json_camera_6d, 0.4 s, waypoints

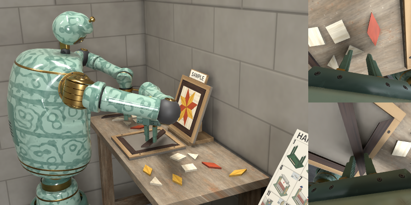R -13 158 1703, 3 96 29, 90 10 -42, 24. L -137 72 2017, 4 96 29, -20 29 -93, 38. Base. Camera 1512, -3 -95 -30
{"right": {"position": [-0.013, 0.158, 1.703], "rotation": [0.433, -0.269, 0.860, 0.901, 0.102, -0.421], "gripper": 0.024}, "left": {"position": [-0.137, 0.072, 2.017], "rotation": [0.978, 0.025, -0.206, -0.204, 0.294, -0.934], "gripper": 0.038}, "base": [0.000, 0.000, 0.000]}

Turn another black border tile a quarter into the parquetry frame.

{"right": {"position": [-0.089, 0.129, 1.806], "rotation": [0.803, -0.199, 0.562, 0.596, 0.218, -0.773], "gripper": 0.000}, "left": {"position": [-0.147, 0.035, 2.143], "rotation": [0.986, -0.087, 0.144, 0.163, 0.285, -0.945], "gripper": 0.038}, "base": [0.000, 0.000, 0.000]}
